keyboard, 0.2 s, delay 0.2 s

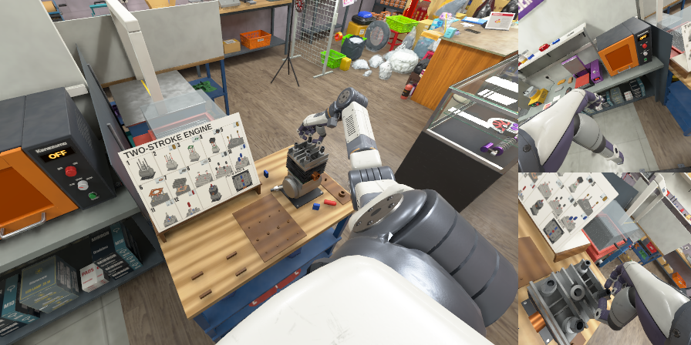R 195 575 701, 0 100 0, -83 0 56, 10, tips 17 29 107, 18 65 108, 6 43 74, -10 41 66, -22 40 59. L -575 301 -156, 12 98 12, 70 0 -71, 96, tips 15 12 123, 21 -106 124, 4 -106 125, -13 -107 122, -28 -104 102. Base. Head -44 47. Camera 816, 0 73 68, 100 0 0

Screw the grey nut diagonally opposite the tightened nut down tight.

R> r1 q1 x1
